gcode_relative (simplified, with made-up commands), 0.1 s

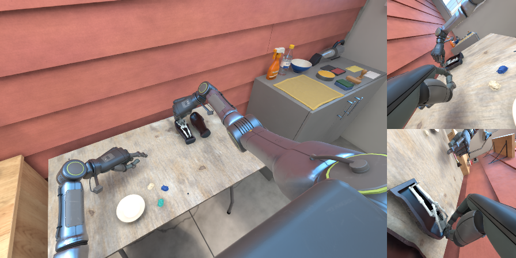R 840 -358 69, 50 -2 -86, 7 100 2, 2, tips 18 41 148, 19 69 150, 8 53 75, -12 51 67, -26 50 60. L 664 -31 46, 13 -35 -93, -33 87 -37, 0, tips 39 -93 112, 34 -131 144, 6 -48 76, -12 -44 70, -26 -45 65. Camera 128 -42 737, 62 -35 -70, -49 -87 0

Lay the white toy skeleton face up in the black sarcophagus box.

T1 G91 G1 X0.7 Y-0.1 Z-4.3 A0.4 B-0.2 C0.0 S0.4
